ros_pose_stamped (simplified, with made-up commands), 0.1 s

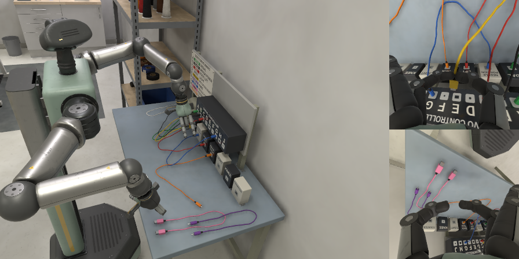R 272 -452 153, 28 26 -92, -52 85 8, 16, tips 0 -18 129, 23 101 131, 0 16 130, -23 102 129. L 565 -54 200, 18 -17 -97, 22 97 -13, 0, tips 0 11 129, 23 -102 130, 0 -7 130, -23 -104 128. Base. Camera 99 -1102 1020, 36 73 -59, 92 -39 8
right_pose: {position: {x: 0.2720, y: -0.4519, z: 0.1528}, orientation: {x: -0.257, y: 0.947, z: 0.089, w: 0.173}}
right_gripper: {position: 0.0159}
right_thumb: {thumb_x: 0.0000, thumb_y: -0.0178, thumb_z: 0.1289}
right_index: {index_x: 0.0230, index_y: 0.1010, index_z: 0.1307}
right_middle: {middle_x: 0.0000, middle_y: 0.0159, middle_z: 0.1304}
right_ring: {ring_x: -0.0230, ring_y: 0.1025, ring_z: 0.1289}
left_pose: {position: {x: 0.5646, y: -0.0535, z: 0.1999}, orientation: {x: 0.102, y: 0.987, z: -0.078, w: 0.097}}
left_gripper: {position: 0.0001}
left_thumb: {thumb_x: 0.0000, thumb_y: 0.0111, thumb_z: 0.1288}
left_index: {index_x: 0.0230, index_y: -0.1022, index_z: 0.1296}
left_middle: {middle_x: 0.0000, middle_y: -0.0067, middle_z: 0.1305}
left_ring: {ring_x: -0.0230, ring_y: -0.1038, ring_z: 0.1278}
base: {forward: 0.0000, left: 0.0000, turn_left: 0.000}

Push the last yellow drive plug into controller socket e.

right_pose: {position: {x: 0.2722, y: -0.4518, z: 0.1527}, orientation: {x: -0.257, y: 0.947, z: 0.089, w: 0.173}}
right_gripper: {position: 0.0158}
right_thumb: {thumb_x: 0.0000, thumb_y: -0.0179, thumb_z: 0.1290}
right_index: {index_x: 0.0230, index_y: 0.1033, index_z: 0.1285}
right_middle: {middle_x: 0.0000, middle_y: 0.0161, middle_z: 0.1301}
right_ring: {ring_x: -0.0230, ring_y: 0.1027, ring_z: 0.1286}
left_pose: {position: {x: 0.5900, y: -0.0665, z: 0.1909}, orientation: {x: 0.032, y: 0.991, z: -0.072, w: 0.105}}
left_gripper: {position: 0.0000}
left_thumb: {thumb_x: 0.0000, thumb_y: 0.0048, thumb_z: 0.1251}
left_index: {index_x: 0.0230, index_y: -0.1034, index_z: 0.1288}
left_middle: {middle_x: 0.0000, middle_y: 0.0036, middle_z: 0.1239}
left_ring: {ring_x: -0.0230, ring_y: -0.1039, ring_z: 0.1277}
base: {forward: 0.0001, left: 0.0000, turn_left: 0.000}
